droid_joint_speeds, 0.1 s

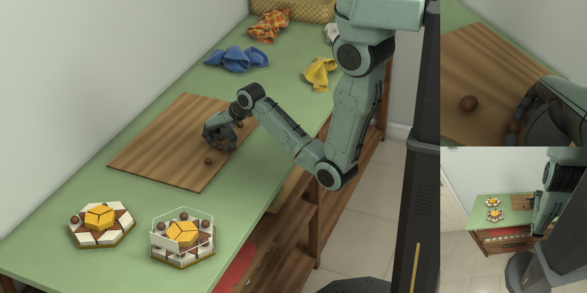R joints 20 4 114 5 -81 -8, 567 -134 792, 0 0 -100, 98 -19 0, 11, tips 22 33 129, 24 75 130, 8 53 89, -13 49 79. Torso joints 582. Base. Camera -228 1336 1996, 39 -72 -58, -90 -42 -8

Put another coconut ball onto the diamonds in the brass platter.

[0.00, 0.02, 0.04, 0.00, -0.06, 0.01, 0.93, 0.000, 0.000, 0.000, 0.001, -0.015, -0.004, 0.000, 0.000, 0.000, 0.000, 0.000, 0.000, 0.000, 0.000, 0.000, 0.00]
